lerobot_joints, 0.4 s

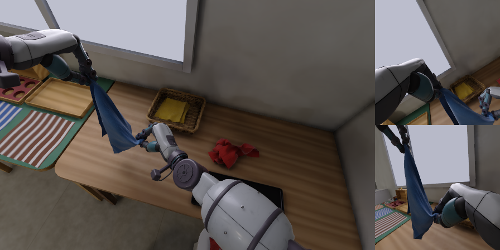R joints 120 45 -112 113 144 6 -17, 683 76 200, -9 76 -64, 83 41 37, 0, tips 18 49 153, 30 64 155, 5 66 153. L joints 112 57 -56 132 52 -94 71, 666 194 443, 32 -5 -95, -94 -11 -31, 0, tips 20 -49 154, 31 -64 155, 6 -58 153. Torso joints 410. Base. Camera 441 -191 777, 54 22 -81, 46 -89 7
{"right_j1.pos": 119.7, "right_j2.pos": 44.9, "right_j3.pos": -111.6, "right_j4.pos": 112.9, "right_j5.pos": 144.4, "right_j6.pos": 6.3, "right_j7.pos": -16.7, "right_grip.pos": 0, "right_thumb_x.pos": 18.2, "right_thumb_y.pos": 49.0, "right_thumb_z.pos": 153.4, "right_index_x.pos": 30.1, "right_index_y.pos": 64.0, "right_index_z.pos": 155.4, "right_middle_x.pos": 5.3, "right_middle_y.pos": 66.1, "right_middle_z.pos": 153.5, "left_j1.pos": 112.3, "left_j2.pos": 57.3, "left_j3.pos": -56.4, "left_j4.pos": 132.4, "left_j5.pos": 52.2, "left_j6.pos": -94.5, "left_j7.pos": 71.0, "left_grip.pos": 0, "left_thumb_x.pos": 19.5, "left_thumb_y.pos": -49.0, "left_thumb_z.pos": 153.7, "left_index_x.pos": 31.2, "left_index_y.pos": -64.1, "left_index_z.pos": 155.4, "left_middle_x.pos": 6.2, "left_middle_y.pos": -58.3, "left_middle_z.pos": 153.4, "t1.pos": 409.6, "forward.pos": 0.0, "left.pos": 0.0, "turn_left.pos": 0.0}

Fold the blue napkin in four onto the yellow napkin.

{"right_j1.pos": 119.7, "right_j2.pos": 44.9, "right_j3.pos": -111.6, "right_j4.pos": 112.9, "right_j5.pos": 144.3, "right_j6.pos": 6.2, "right_j7.pos": -16.8, "right_grip.pos": 43, "right_thumb_x.pos": 21.0, "right_thumb_y.pos": 22.2, "right_thumb_z.pos": 153.7, "right_index_x.pos": 30.2, "right_index_y.pos": 93.6, "right_index_z.pos": 154.8, "right_middle_x.pos": 6.3, "right_middle_y.pos": 92.9, "right_middle_z.pos": 154.6, "left_j1.pos": 112.4, "left_j2.pos": 57.3, "left_j3.pos": -56.4, "left_j4.pos": 132.3, "left_j5.pos": 52.3, "left_j6.pos": -94.5, "left_j7.pos": 70.9, "left_grip.pos": 0, "left_thumb_x.pos": 22.6, "left_thumb_y.pos": -66.7, "left_thumb_z.pos": 147.7, "left_index_x.pos": 29.4, "left_index_y.pos": -50.6, "left_index_z.pos": 150.5, "left_middle_x.pos": 5.8, "left_middle_y.pos": -55.9, "left_middle_z.pos": 152.2, "t1.pos": 409.6, "forward.pos": 0.1, "left.pos": 0.0, "turn_left.pos": 0.0}
